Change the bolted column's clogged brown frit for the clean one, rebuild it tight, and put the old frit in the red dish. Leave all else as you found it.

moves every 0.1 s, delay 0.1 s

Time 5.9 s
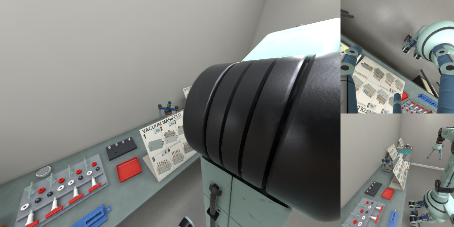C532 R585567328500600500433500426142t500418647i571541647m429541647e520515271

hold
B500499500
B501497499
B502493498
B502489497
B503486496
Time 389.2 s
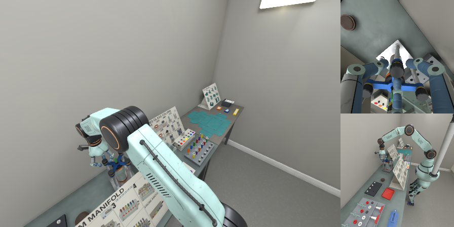C532 R403647356500600500533500594039t500472646i524514646m476514646e470550312

R500500500500444500500
R500500500500445500500
R500500500500445500500
R500500500500444500500
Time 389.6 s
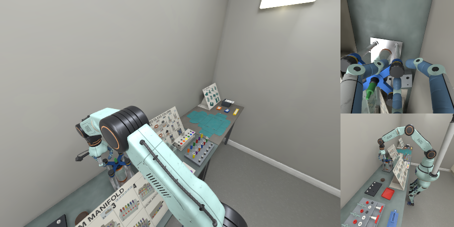C532 R403647356500600500443500582039t500472646i524514646m476514646e470550312

R500500500500445500500
R500500500500445500500
R500500500500445500500
R500500500500445500500
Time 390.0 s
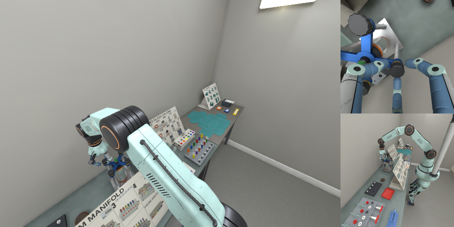C532 R403647356500600500403500523039t500472646i524514646m476514646e470550312

R500500500500445499500
R500500500500445499500
R500500500500445500500
R500500500500444500500
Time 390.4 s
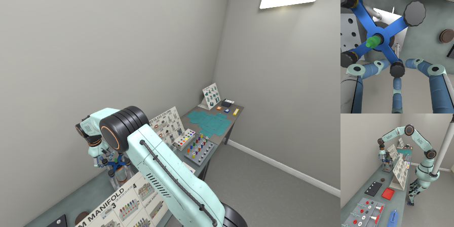C532 R403647356500600500417500444039t500472646i524514646m476514646e470550312

R500500500500445500500
R500500500500445500500
R500500500500445500500
R500500500500444500500t500504500i496498500m503498500
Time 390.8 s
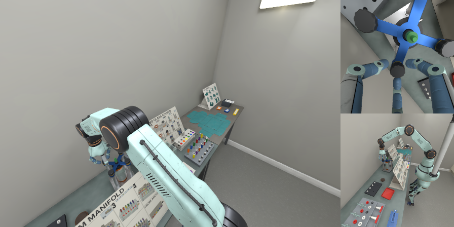C532 R403647356500600500486500401039t500472646i524514646m476514646e470550312

R500500500500445500500
R500500500500449500500t500504500
R500500500500468500500t500504500i496498500m503498500
R500500500500489500500t500504500i496498500m503498500
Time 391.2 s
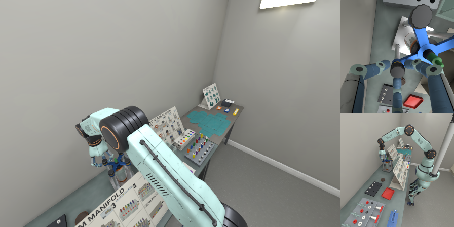C532 R403647356500600500563500422032t500476646i521512646m479512646e470550312

Rt500504500i496498500
Rt500504500i501500500m503498500
R500500499500504500500t500501500i498499499m501500500
R500501499500521500500t500507497i490494495m508495496
